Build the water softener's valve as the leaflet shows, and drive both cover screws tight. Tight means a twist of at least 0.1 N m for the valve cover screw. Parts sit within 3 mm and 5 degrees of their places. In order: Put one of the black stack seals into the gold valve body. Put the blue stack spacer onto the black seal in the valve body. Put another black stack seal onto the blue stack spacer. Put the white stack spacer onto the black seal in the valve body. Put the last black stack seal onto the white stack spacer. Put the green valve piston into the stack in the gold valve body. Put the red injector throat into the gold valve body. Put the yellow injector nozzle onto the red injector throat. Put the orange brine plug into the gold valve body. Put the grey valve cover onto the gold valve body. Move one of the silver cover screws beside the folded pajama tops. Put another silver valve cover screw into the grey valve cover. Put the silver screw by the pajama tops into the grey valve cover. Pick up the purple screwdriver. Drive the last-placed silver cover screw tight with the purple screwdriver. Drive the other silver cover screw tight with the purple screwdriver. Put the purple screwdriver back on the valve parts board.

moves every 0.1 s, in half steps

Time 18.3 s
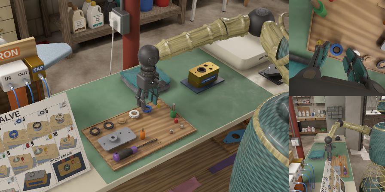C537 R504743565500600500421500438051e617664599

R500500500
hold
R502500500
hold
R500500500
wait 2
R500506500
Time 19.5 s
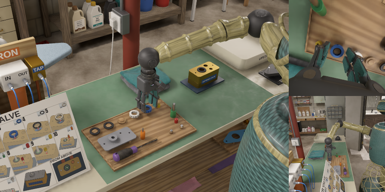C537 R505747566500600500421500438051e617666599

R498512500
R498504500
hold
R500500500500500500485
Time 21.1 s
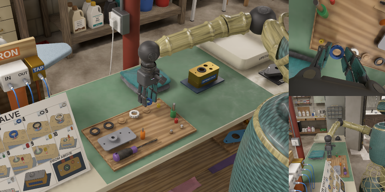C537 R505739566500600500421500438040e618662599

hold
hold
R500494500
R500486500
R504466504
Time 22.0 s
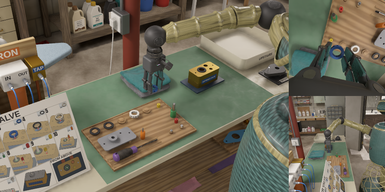C537 R512724572500600500421500438040e626656599

R581460572
R594478584
R600488590
R602498590
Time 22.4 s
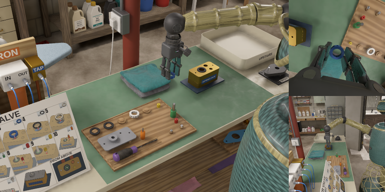C537 R532719590499600500421499438040e649657600

R602502590
R604502590e601524494
R604500590e597528491
R598506586e588526488
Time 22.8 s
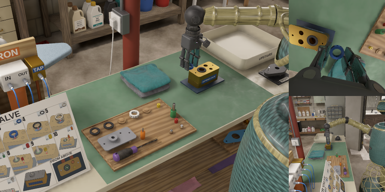C537 R554720610499600499422499438040e671662600

R587516579e576526487
R572530563e557526490
R556538548e543524492
R533540531e524520496
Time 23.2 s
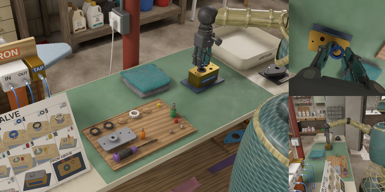C537 R567725622499600499422499438040e685668597

R517536516e512516499
R506526505e504510500
R502514500
hold
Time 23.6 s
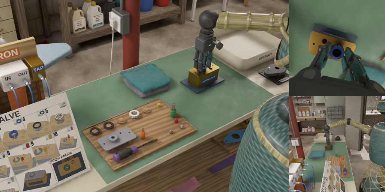C537 R569732624500600500422500438040e687670597

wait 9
R498498498
hold
hold
hold
R500502500
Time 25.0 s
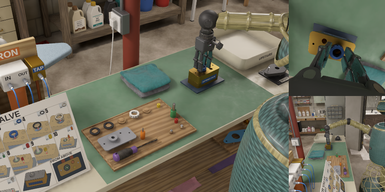C537 R569731624500600500421500438040e686670597

R500504500
R498506498
R498504498
hold
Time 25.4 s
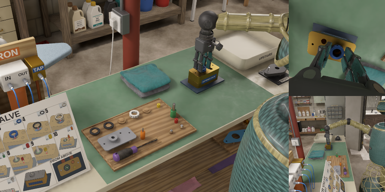C537 R569732624500600500421500438040e686670597

R500500498500502500510
hold
hold
hold
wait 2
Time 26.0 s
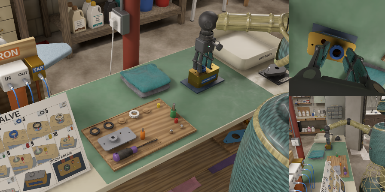C537 R569733624500600500421500439051e686670597

R498488500
R498478500500500500477
R498480498
hold
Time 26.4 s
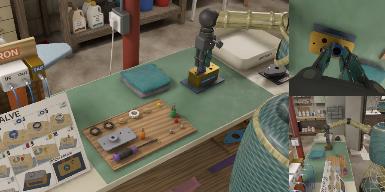C537 R569729624499600500421499439028e686669597

hold
R500502500
R500504500
R500508500
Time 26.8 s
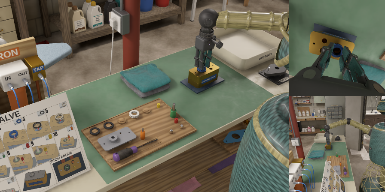C537 R569730624500600500421499439028e686669597

R500514500
R498518498
R498522498
R500528498
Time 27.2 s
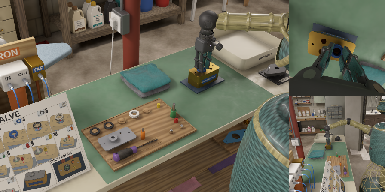C537 R569732624499600500421500439028e686670597

R500528498
R500528500
R500520498
R500514498
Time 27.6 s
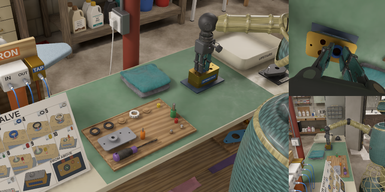C537 R569735624499600500421500439028e686671597

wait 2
R500506498
R498498498498500498524
R493478493
R485456487
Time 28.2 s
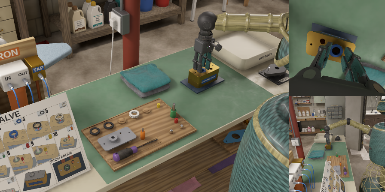C537 R568732624500600500421500439050e685670598

R468442473
R450440459e463474506
R427452443e445476511
R412468431
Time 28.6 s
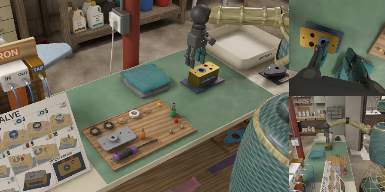C537 R556721614500600500421500439052e677664599

R401484420
R396492413500498502500
R394498413
R396500413e395486506
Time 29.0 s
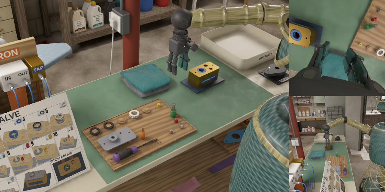C537 R535719596500600500421500438052e657658600

R394500413
R394500415
R396500415
R396500413
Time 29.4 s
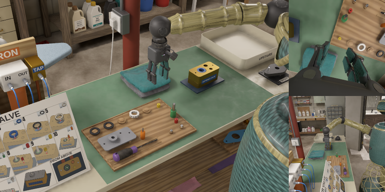C537 R512719577501600500421500438052e633655599

R394500413
R394500413e384494473
R396500413e386500469
R396504413
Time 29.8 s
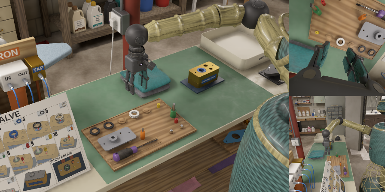C537 R490719558501600500421500438052e608653593

R398512418
R405524422
R416544432
R431564443
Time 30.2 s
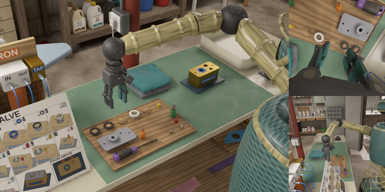C537 R471726542501600500421501438052e585655583

R452576461
R470578477
R487566489
R494550495
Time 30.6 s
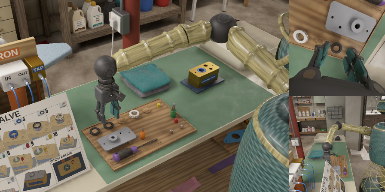C537 R465740537501600500421500438052e575662580

R498532500
R500516500
hold
R502500500
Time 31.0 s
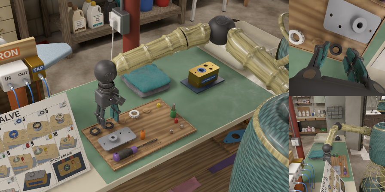C537 R465745537500600500421500438052e574665580

hold
hold
R500500500
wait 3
R500500500
hold
hold
R502506500
R502514502
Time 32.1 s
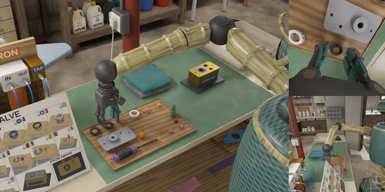C537 R465745538500600500421500438052e575665580

R500520502
R500522502
R500518500
R502512500
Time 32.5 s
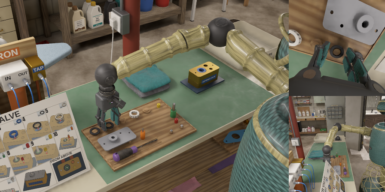C537 R465749538500600500421500438052e574667581

hold
hold
R500498500500500500484
hold
R500500500
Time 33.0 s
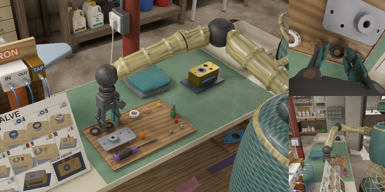C537 R465750538500600500421500438052e575668581

hold
hold
hold
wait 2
R500498500
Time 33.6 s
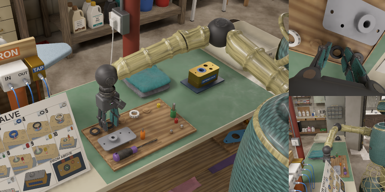C537 R465750538500600500421500438040e574668581

R500490500
R500478500
R500466498
R500458498
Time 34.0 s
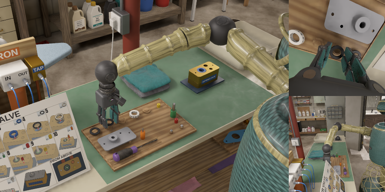C537 R465746538500600500421500438040e575665581

R500464500
R498474500
R500488500
R500496500
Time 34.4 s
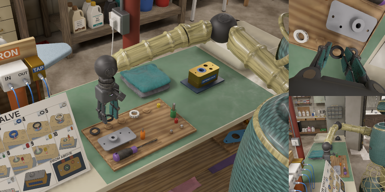C537 R465740538500600500421500438040e576662580

hold
hold
R500494500
R500484500
R504468502
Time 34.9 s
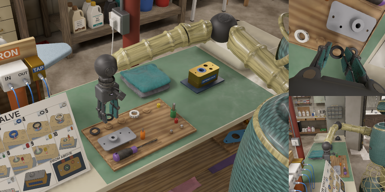C537 R465739538500600500421500438040e576662580

R509452507
R522436518
R537430532
R560438548
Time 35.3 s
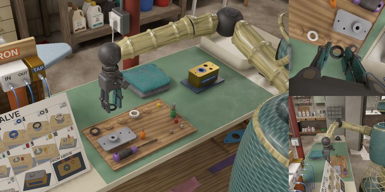C537 R468728541500600500421500438040e582655582

R576454564
R589472573
R597486580
R600496582
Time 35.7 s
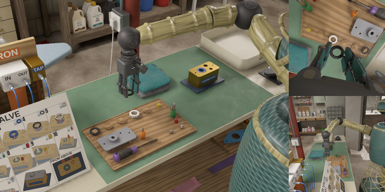C537 R488719557499600500421499438040e603652591

R602500582
R602502582e613516533
R602500582
R602502584
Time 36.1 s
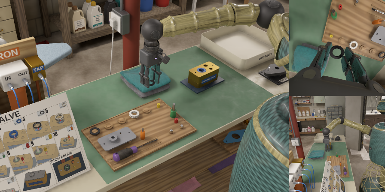C537 R509719575499600500421499438040e628655598

R600500582
R600500582
R603500580
R602500582
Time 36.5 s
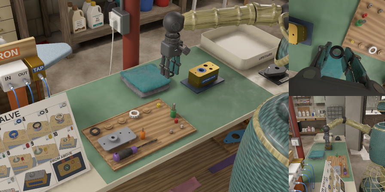C537 R531720593499600499421499438040e651658601

R600500582e601522496
R600500582e595526493
R601504580e589528491
R595512576
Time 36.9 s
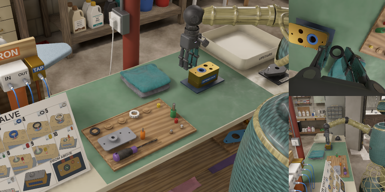C537 R553720611499600499421499438040e673663599

R584522566502502498500
R565534553
R546544539
R528546523
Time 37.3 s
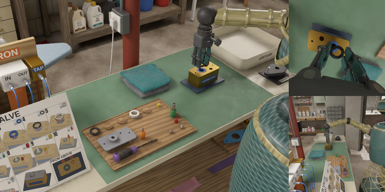C537 R567727623499600500421499439040e685668597

R513540509
R504524502
R500512500
hold
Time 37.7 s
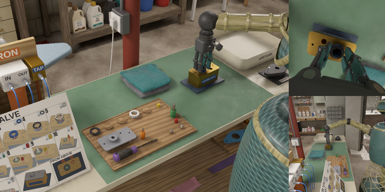C537 R569733625500600500421500439040e686670597

hold
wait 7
R498498498
hold
hold
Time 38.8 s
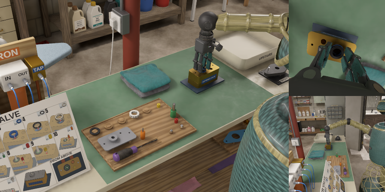C537 R569733624500600500421500439040e686670597

hold
R500502498
R500504498
R500506500
R498506500
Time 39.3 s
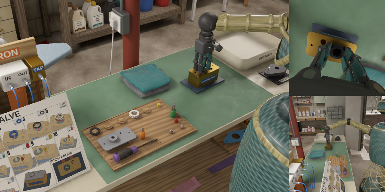C537 R569734624500600500421500439040e686670597

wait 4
R500502498
hold
hold
R500502500500500500510
